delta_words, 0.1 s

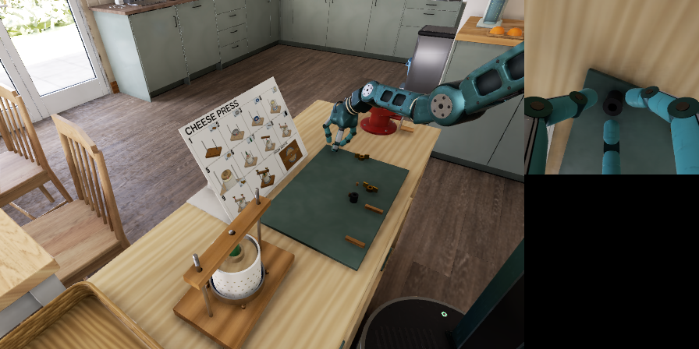R 247 584 924, -12 98 13, 69 17 -71, 35, tips 0 -26 152, 22 13 152, -22 13 152. Base. Camera 626, -2 61 79, 100 3 0

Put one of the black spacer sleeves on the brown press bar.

R down 10 open 1t500500500i500500500m500501500 B500500500
